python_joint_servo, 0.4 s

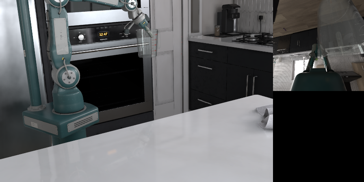R joints 25 -7 111 -3 40 11, 441 -204 237, 51 -28 -81, 54 84 5, 4. Base. Camera -967 -1236 435, 75 61 -28, 62 -78 -5
arm.servo_j([0.437, -0.116, 1.940, -0.056, 0.701, 0.188])
arm.gripper.move(0.004)
base.move(0.000, 0.000, 0.000)

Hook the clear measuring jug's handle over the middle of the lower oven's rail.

arm.servo_j([0.439, -0.117, 1.940, -0.049, 0.701, 0.183])
arm.gripper.move(0.000)
base.move(-0.020, 0.003, 0.103)
